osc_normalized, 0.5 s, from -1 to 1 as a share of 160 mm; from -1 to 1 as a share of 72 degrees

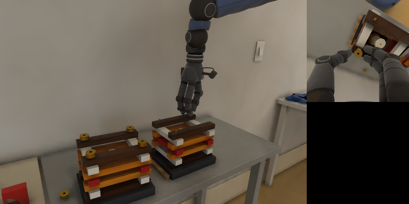R 670 -306 182, 1 0 -100, -8 100 0, 33, tips 0 -28 177, 15 27 178, -15 27 178. Base. Camera 261 379 456, 63 -72 -31, -75 -66 2

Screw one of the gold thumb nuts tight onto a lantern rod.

[0.014, 0.005, -0.001, -0.001, -0.002, 0.722, 0.57, 0.000, 0.000, 0.000, 0.000, 0.000, 0.000, 0.000, 0.000, 0.000, 0.000, 0.000, 0.000]
